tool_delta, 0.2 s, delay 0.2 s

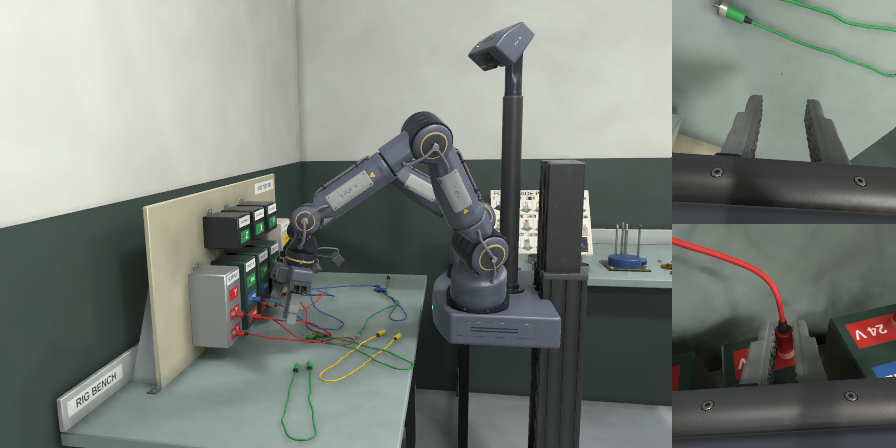R -196 497 1600, -39 91 -12, -19 -21 -96, 14. L -113 411 1216, -21 98 -5, 23 0 -97, 34. Base. Camera 574, 0 16 99, 100 2 0

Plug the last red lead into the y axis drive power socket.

R500499499500500500486 L500500500
